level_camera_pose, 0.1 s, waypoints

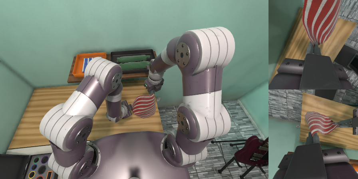R 104 597 380, 0 100 1, -88 0 -48, 5. L -30 712 340, 30 78 55, 38 43 -82, 6. Base. Head -6 56. Camera 1731, 0 83 56, 100 0 0
R526649345500600501412500452005 L493678335530578555538543418006 B500500500 E500500

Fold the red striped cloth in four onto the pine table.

R527651345500600501410500456003 L491677336525583549533540415000 E501500
